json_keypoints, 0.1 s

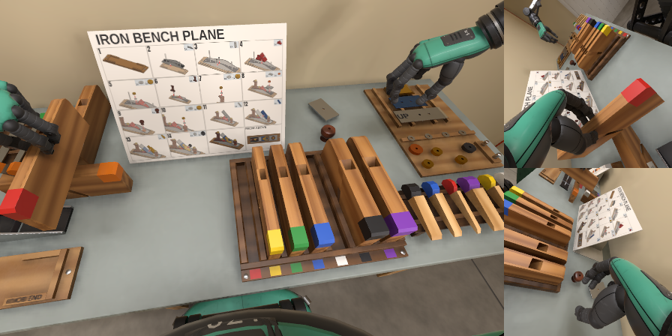R 474 -402 970, 0 0 -100, 34 94 0, 38, tips 15 20 125, 24 74 125, 6 73 125, -10 41 66, -21 39 59. L 420 308 981, 25 1 -97, -1 100 1, 14, tips 15 -32 124, 24 -62 125, 6 -62 126, -10 -43 56, -22 -41 51. Base. Camera 133 -10 1277, 55 -9 -83, -14 -99 2
{"right": {"points": [473.5, -401.9, 1090.5, 464.1, -429.5, 970.5, 483.8, -374.9, 970.4], "thumb": [15.1, 20.2, 124.6], "index": [24.2, 73.8, 125.4], "middle": [6.0, 72.7, 124.7], "ring": [-9.7, 40.5, 65.8], "little": [-21.0, 39.4, 59.4]}, "left": {"points": [389.6, 307.2, 1096.9, 419.8, 325.5, 981.0, 420.0, 291.1, 980.7], "thumb": [15.1, -32.3, 124.3], "index": [24.2, -61.7, 125.3], "middle": [6.2, -61.9, 125.5], "ring": [-10.0, -43.1, 55.9], "little": [-21.8, -41.4, 51.0]}, "base": [0.0, 0.0, 0.000]}

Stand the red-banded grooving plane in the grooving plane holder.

{"right": {"points": [473.0, -403.0, 1089.8, 463.5, -430.5, 969.9, 483.2, -375.9, 969.8], "thumb": [15.2, 20.1, 124.6], "index": [24.2, 74.0, 125.2], "middle": [5.9, 72.8, 124.7], "little": [-21.6, 39.5, 58.8]}, "left": {"points": [364.2, 300.6, 1097.4, 394.6, 311.3, 981.3, 394.7, 290.9, 981.3], "thumb": [17.2, -55.4, 116.3], "index": [22.3, -50.2, 121.3], "middle": [5.3, -50.5, 120.4], "ring": [-10.4, -42.7, 55.9], "little": [-21.4, -41.3, 51.2]}, "base": [-0.1, 0.0, 0.000]}
